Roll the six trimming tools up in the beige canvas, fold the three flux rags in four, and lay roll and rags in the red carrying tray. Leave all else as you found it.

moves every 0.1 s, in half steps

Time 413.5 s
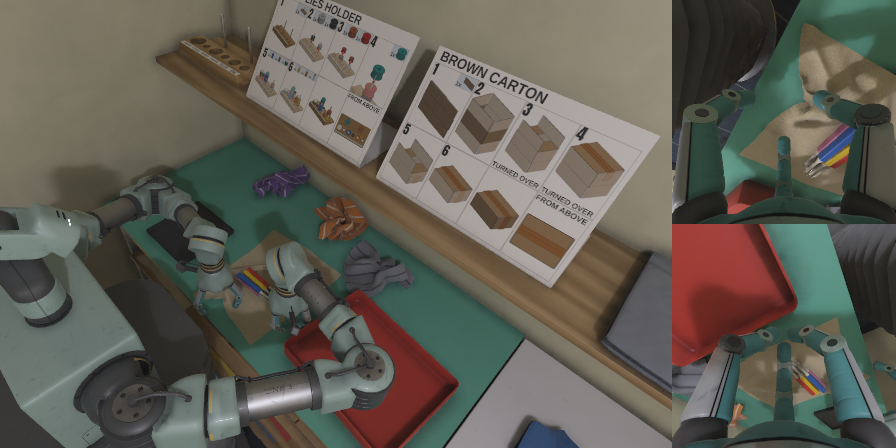C546 R487737395500600501405500530010t500487647i511507647m489507647e524682336 L437753420498600498468502595073t500545646i539478646m461478647e390705471

L497498493t500504500i504498500m496498500
Lt500504500i503498500m496498500
L497496493t500504500i504497500m496497500
L497496495t500504500m497498500
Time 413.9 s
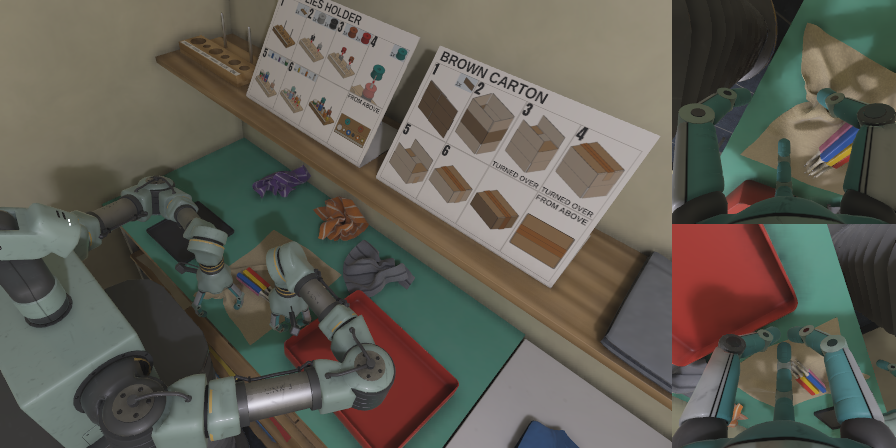C546 R487737395500600501405500530010t500487647i511507647m489507647e524682336 L437753419498600498468502595084t500550646i543475646m457475647e391705471

L497496495t500504500i504497500m496497500
L497496495t500503500m497498500
L497498493t500505500i504498500m496498500
L497498493
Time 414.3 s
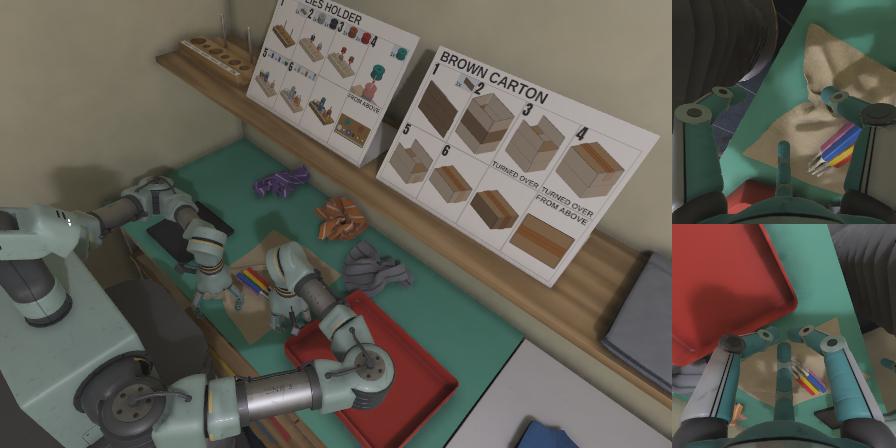C546 R487737395500600501405500530010t500487647i511507647m489507647e524682336 L437753419498600498468502595093t500555646i547473647m453473647e391705471

L497498493t500505500i505498500m495497500
Lt500503500i503498500m497498500
L495498495t500505500i505497500m495497500
L495498493t500503500i503498500m498499500
